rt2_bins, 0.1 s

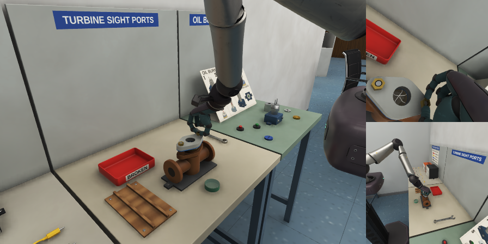R 539 -56 135, -1 -1 -100, 97 -25 0, 5, tips 17 32 106, 21 59 109, 7 45 63, -10 41 57, -22 41 51. Base. Camera 121 544 505, 58 -71 -40, -78 -63 -1

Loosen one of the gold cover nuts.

0 128 129 128 129 129 172 255 128 128 128 128 128 128 128 128 128 128 128 128 128 128 128 128 128 128
